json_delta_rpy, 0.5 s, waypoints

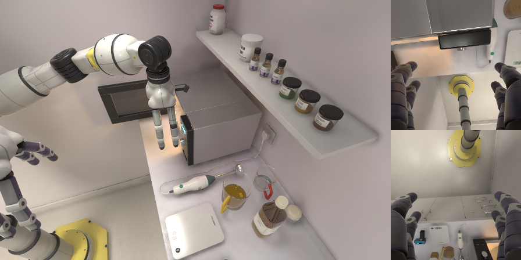R 449 -130 301, 0 1 -100, -7 100 1, 202, tips 29 -117 235, 29 116 235, -29 116 235, -29 -116 235. L 875 137 237, 0 0 -100, 0 -100 0, 202, tips 29 117 235, 29 -117 234, -29 -117 234, -29 117 234. Camera 869 -503 842, 16 68 -71, 98 -22 1

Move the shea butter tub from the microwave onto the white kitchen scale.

{"right": {"position": {"x": -0.1, "y": 0.8, "z": 8.0}, "rotation": {"roll": -0.4, "pitch": 0.2, "yaw": 0.1}, "index": {"index_x": 0.0, "index_y": -0.1, "index_z": 0.0}, "middle": {"middle_x": 0.0, "middle_y": -0.1, "middle_z": 0.0}, "ring": {"ring_x": 0.0, "ring_y": 0.1, "ring_z": 0.0}}, "left": {"position": {"x": 0.0, "y": 0.0, "z": 9.0}}}
